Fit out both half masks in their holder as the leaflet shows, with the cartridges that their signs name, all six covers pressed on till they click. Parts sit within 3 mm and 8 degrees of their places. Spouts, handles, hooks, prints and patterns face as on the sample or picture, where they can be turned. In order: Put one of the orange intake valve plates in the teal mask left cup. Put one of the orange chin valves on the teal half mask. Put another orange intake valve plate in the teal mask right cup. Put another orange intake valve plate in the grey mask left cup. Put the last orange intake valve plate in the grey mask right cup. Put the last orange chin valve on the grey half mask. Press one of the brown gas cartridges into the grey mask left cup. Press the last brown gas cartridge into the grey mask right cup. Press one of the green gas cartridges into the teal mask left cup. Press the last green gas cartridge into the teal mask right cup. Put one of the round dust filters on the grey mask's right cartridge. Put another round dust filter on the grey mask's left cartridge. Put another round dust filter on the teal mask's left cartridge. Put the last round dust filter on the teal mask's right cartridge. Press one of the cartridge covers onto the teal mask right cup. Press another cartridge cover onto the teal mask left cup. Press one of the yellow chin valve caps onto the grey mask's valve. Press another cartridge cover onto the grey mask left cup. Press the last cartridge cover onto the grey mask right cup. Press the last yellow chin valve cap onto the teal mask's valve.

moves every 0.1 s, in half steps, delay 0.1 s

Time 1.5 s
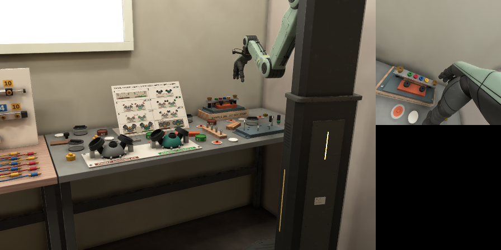C516 R583577788500600500483500599115t519487648i527625649m505626650r484626645e608549679

hold
Rm500498500
Ri497500500m500477498r500488501
Ri495500500m501448482r500451492
Ri493500499m502436455r502430465
Rm502454450r503441438
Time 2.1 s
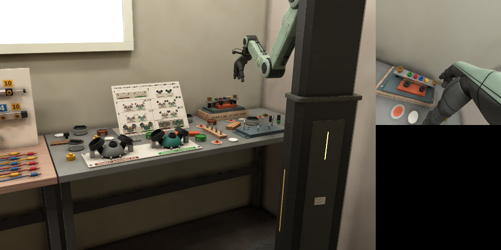C516 R583577788500600500484500599098t519487648i523624649m506585639r483591643e608549679

Rm502481465r503473445
hold
Rm500498492r500500491
Ri500501500m500500494
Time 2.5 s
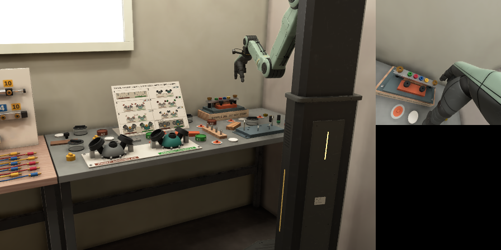C516 R583577788500600500484500599081t520487647i520621650m508553595r486548581e608549679

R497496497t500503501i500497500m500500496
R493490493t500507501i500494500
R484496485500504500500t500510501i500491500
R473510476500510500500t500511500i500490500
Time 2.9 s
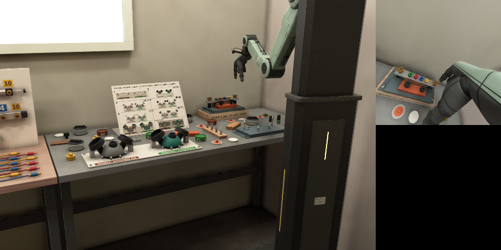C516 R582576787500600500484500599076t520490648i520617650m508553590r487548580e608549679

R470528473500518500500t500510500i500490500
R474540478500526500500t500510500i500490500
R481550482500532500500t500510500i500490500
R486554488500534500500t500511500i500489500
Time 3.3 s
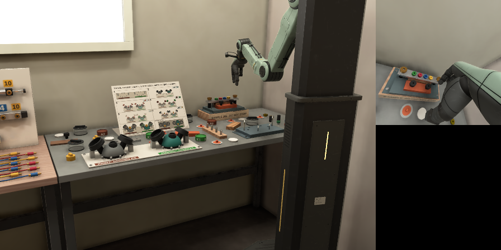C516 R576583782500600500500500600053t520505649i520602650m508553590r487548580e604552674

R492558491500534500500t500511500i500489500
R493556493500534500500t500510500i500489500
R492556494500534500500t500510500i500489500
R493556496500534497500t499510500i500489500
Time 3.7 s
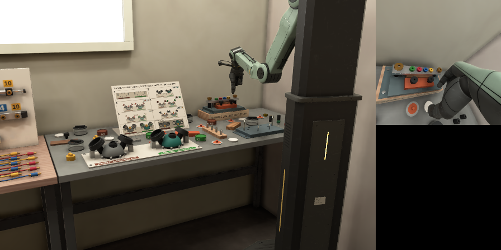C516 R574596780499600500527500596033t520518649i520589650m508552590r487548580e601554670

R495556494500534497500t500510500i500495500
R495556494500534500500t500510500i500495500
R495566494501530501500t501502499i501495499
R493580496500522500500t501513496i503481495m500500497r500501498
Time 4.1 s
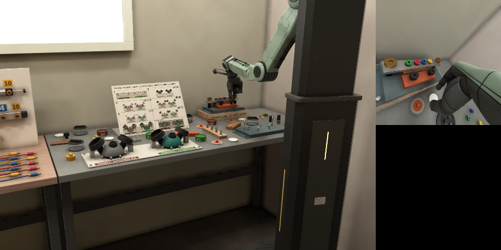C516 R573609778500600500551500586017t520530649i520580650m508552590r487548580e597552671

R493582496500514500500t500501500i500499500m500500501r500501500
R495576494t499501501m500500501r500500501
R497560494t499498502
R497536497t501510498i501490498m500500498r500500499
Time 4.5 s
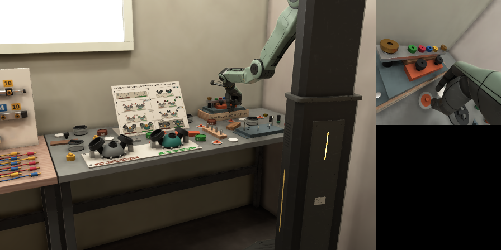C516 R571626777500600500558500581012t519533648i521576650m508552590r487549580e593549674

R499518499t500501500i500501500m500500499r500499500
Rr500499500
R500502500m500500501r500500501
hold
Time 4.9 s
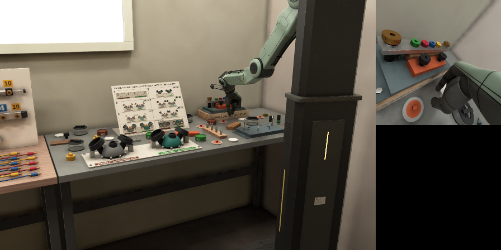C516 R571630777500600500558500581010t519536648i521577650m508553589r487548580e593548675

hold
R500492500
R496486498
R483484494500496500500
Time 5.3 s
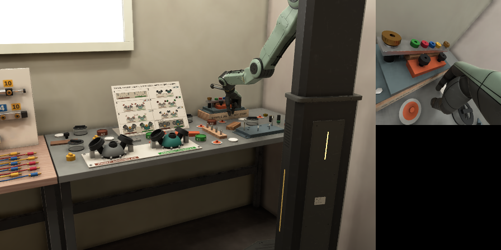C516 R571629777500600500558500581012t519535649i521578650m508553589r487548580e593549675

R468486486500492500500
R455492481499488499500
R447496481499486499500
R451504483500488500500
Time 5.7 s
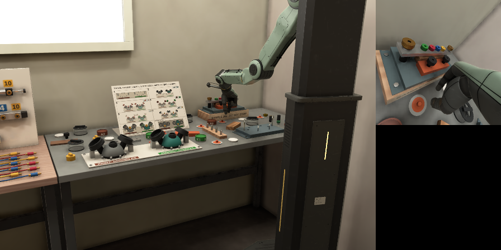C516 R563627774500600500552500585012t519535649i521578650m508553590r487548580e591550672

R465516486500490500500
R482524492
R493522498
R497514500
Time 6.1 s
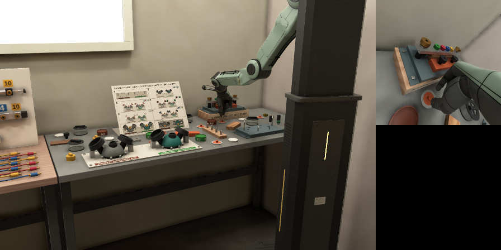C516 R557630771501600500547500588012t519535649i521578650m508553590r487548580e588549671

hold
hold
R501500499
hold
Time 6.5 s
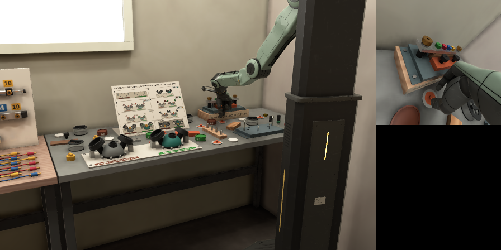C516 R556631771501600500547500588012t519535649i521578650m508553590r487548580e588549672

hold
R500510500
R500522500501500501500
R500528500
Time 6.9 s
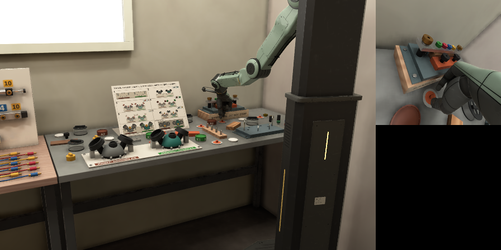C516 R556633771500600500547500588012t519535649i521578650m508553590r487548580e587548672

R500528500t500502500i500499500
R500522500t500505500i500496500
R500516500
R500508500t500504500i500496500
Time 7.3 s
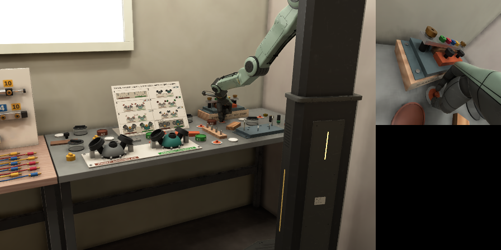C516 R556639771500600500547500588007t519538649i521576650m508553589r487548580e586546675

Rt500504500i500496500
Rt500504500i500496500
Rt500504500i501496500
Rt500499500i501495500
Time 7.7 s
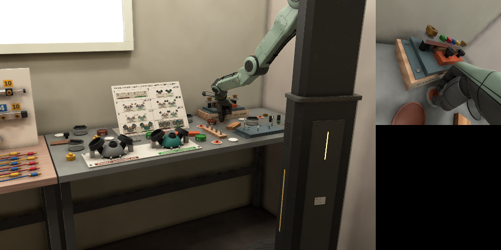C516 R556639771500600500547500588001t520542649i521571650m508553589r487548580e586546675

Rt500502499i500498499
R500496500t500506498i500495498m500500497r500500497
R500490500t501508498m500499496r500500496
R500478500
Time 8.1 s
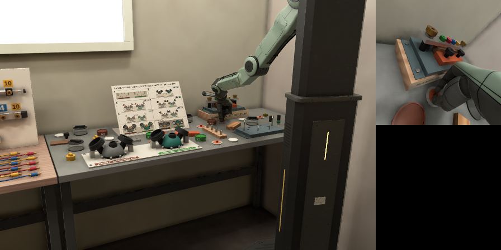C516 R556639771500600500547500588000t519542648i521570650m508553588r487548578e586546675

R500468500t501506499m500500496r500500496
R500466500m500500496
R500472500m500500496r500500497
R500486500m500500496r500501497
